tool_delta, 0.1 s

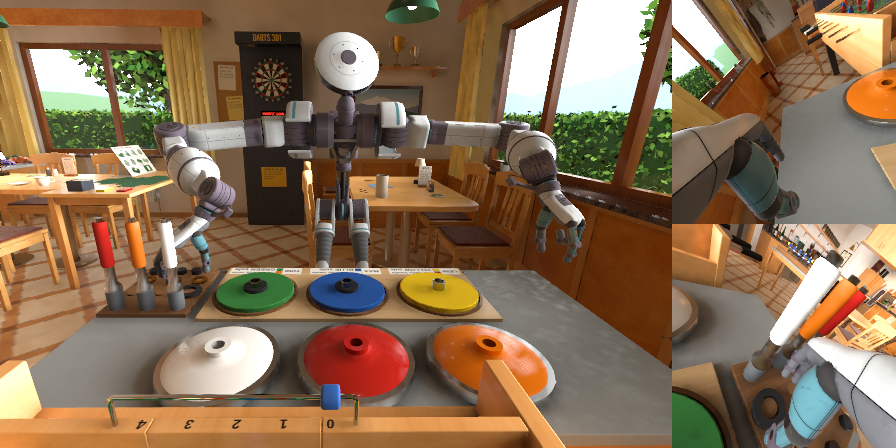R -443 421 877, 0 100 1, -81 1 -59, 83, tips 21 6 154, 30 110 155, 5 110 155. L 619 333 842, 0 100 1, -35 -1 93, 35, tips 21 -20 153, 21 -96 155, 8 -54 93. Base. Camera 505, 0 29 96, 100 -1 0

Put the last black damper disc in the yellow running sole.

R504502507499501500500i500500500m500500500 L500500500500500500501t500500500i500500500m500500500 B500500500
